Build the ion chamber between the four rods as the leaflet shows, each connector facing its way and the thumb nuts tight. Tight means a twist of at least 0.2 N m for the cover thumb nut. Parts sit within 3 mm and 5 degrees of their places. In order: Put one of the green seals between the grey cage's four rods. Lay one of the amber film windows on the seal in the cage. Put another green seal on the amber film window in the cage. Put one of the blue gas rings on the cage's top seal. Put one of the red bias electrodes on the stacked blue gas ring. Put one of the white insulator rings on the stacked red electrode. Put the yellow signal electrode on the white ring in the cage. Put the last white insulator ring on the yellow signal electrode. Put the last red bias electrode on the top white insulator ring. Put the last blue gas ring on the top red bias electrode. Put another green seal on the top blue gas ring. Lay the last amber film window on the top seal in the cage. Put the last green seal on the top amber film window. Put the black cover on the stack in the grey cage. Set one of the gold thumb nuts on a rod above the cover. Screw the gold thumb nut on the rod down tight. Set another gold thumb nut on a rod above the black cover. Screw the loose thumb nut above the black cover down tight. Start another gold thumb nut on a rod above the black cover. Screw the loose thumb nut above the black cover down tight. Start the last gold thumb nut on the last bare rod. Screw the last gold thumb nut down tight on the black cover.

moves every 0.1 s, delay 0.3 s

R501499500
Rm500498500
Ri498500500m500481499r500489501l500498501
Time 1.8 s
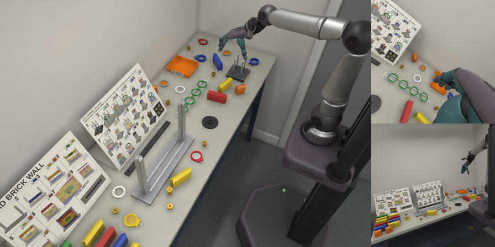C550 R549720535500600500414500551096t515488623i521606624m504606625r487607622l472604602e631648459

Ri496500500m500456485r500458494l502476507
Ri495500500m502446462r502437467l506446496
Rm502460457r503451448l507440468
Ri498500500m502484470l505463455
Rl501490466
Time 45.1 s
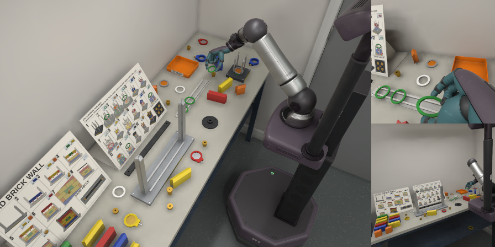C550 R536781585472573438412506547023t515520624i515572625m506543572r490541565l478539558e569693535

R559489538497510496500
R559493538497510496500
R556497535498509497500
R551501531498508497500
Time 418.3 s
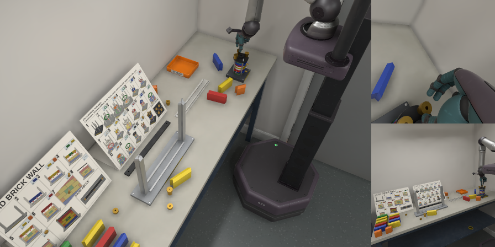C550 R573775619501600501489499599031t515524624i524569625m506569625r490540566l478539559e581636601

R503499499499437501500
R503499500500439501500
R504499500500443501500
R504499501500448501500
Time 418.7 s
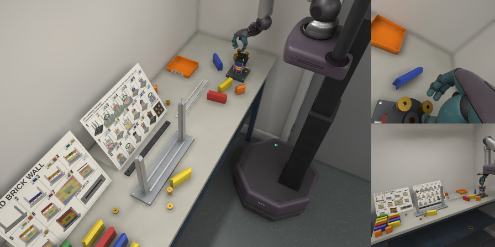C550 R573775618501600500428501570031t515524624i524569625m506569625r490540566l478539559e592636610

R504500503500452501500e541504518
R503500504501453501500e516504508
R503500504501451500500e490504498
R502500502501443500500
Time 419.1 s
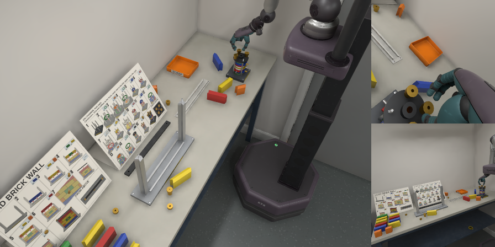C550 R573775618500600500401500517031t515524624i524569625m506569625r490540566l478539559e609636618

R502501500500434499500
R503501499500427498500
R504501499500424497500
R504502499500435497500e455520482
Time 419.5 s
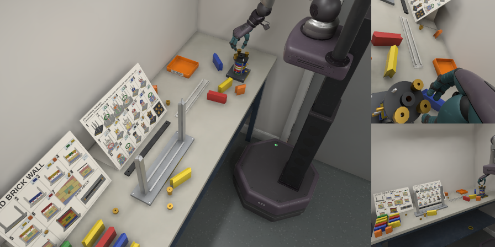C550 R573775619498600501407499463031t515524624i524569625m506569625r490540566l478539559e610637619

R503505500499450498500
R502505500499470499500
R502504500500484499500
hold
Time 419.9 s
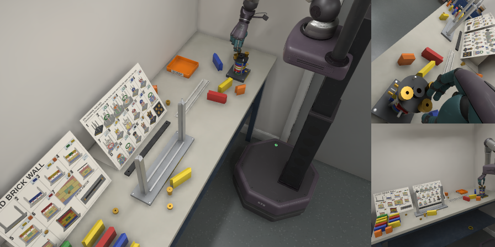C550 R573776619499600501457500409031t515524624i524569625m506569625r490540566l478539559e594642614

hold
hold
hold
R501502499t501503500i500499500
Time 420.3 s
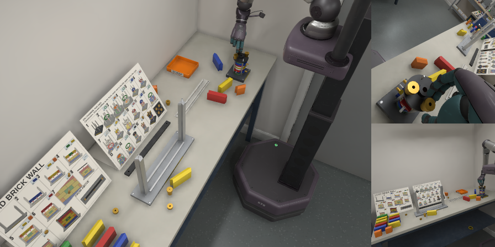C550 R573777619500600500476500403031t515524624i524569625m506569625r490540566l478539559e589646612

R502504498t501509498i499497499m500497499r500500498l500500499
Rt500505500i500496500m500496500r499500500l501500500
Rt500503500i500496500r500500501
Rt500501501m500497501l500500501
Rt500503500i500496500m500501500
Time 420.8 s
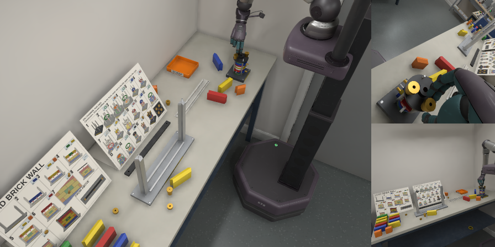C550 R574778619500600500476500403026t515527624i524568625m506569625r490540565l478539559e588646612

Rt500501500i500496500
Rt500498500i500496500
Rt500504499i499499500m500498500
Rt501510498i499497499m500495499r500500497l501500498
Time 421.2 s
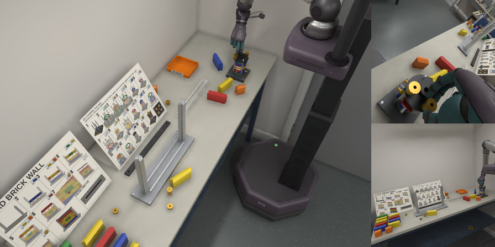C550 R574778619500600500476500403020t515530624i524564625m506566625r490540566l479539560e588646612

hold
R500500500500502500500t501510497i499496498m500495498r500500497l501500497
R500500499500509500500t501511496i499494498m499494498r500500497l501500497
R501500499500520500500t501513496i499493498m499493498r500500497
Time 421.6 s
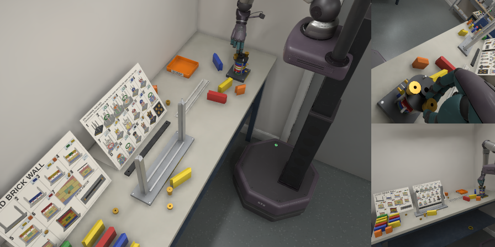C550 R574778619500600500476500403018t515532624i524562625m507566625r490540565l479539559e588646612

R501499499500535501500r500500497l500500498
R501499499500548501500i499494498r500500497l500500498e534487516
R501499499500556501500l500500498
R501499499500560500500r500501497l500501498
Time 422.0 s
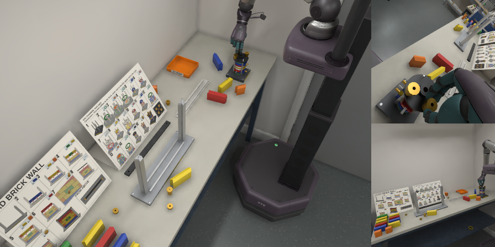C550 R574778619500600500465500406017t515532624i524562625m506565625r491540561l479539555e590646613

R500499499500561500500e555489521
R500500499500560500500
R501499499500554500500t500515495r499501499l500501499e566500522
R501499499499547500500t499518494i499493498m500494497
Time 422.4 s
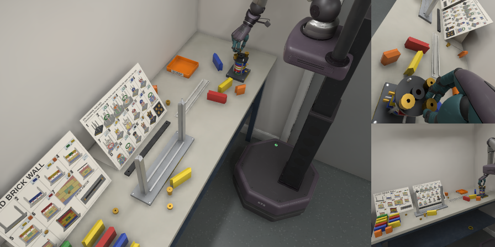C550 R574778618500600500419500441017t516532624i524562625m506564625r491540558l479540553e601642618

R501499498499543500500t499521493i499492498m500493497r499501499l500501499
R500499498499542500500t500520493i498491497r500502499l500501499
R500500499500545500500i498492497
R500500500501551499500t503520493m500491496
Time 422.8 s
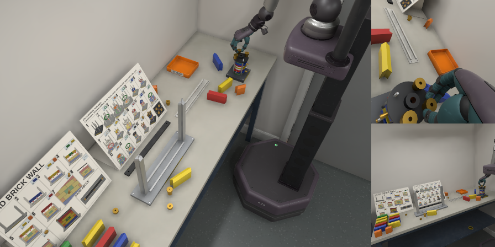C550 R574778618500600500400500495016t515532624i524562625m506564625r490541557l478541552e619641624

R500499500502556499500
R501499501502559499500
R501499501502561499500e447504474
R501499501502562499500t505520493
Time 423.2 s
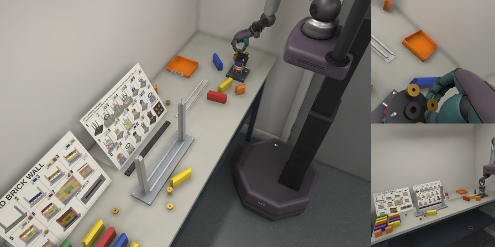C550 R573778617499600498410500543016t512532624i523560624m506565625r490543556l478542551e612640622

R501499501502562499500
R501499501502563499500e461503474
R501499501501563499500
R501499501501563499500e479505485
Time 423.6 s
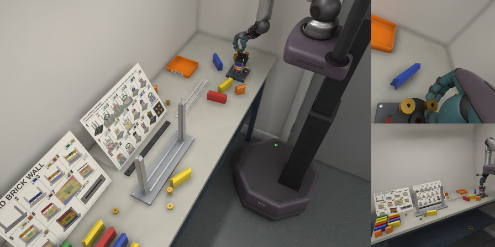C550 R573778618499600499454501589016t513532624i524561624m506565624r490543556l478542551e596641615

R501499501501563499500
R501500500500563499500
R501500500500563499500e503515510
R501500500500563499500
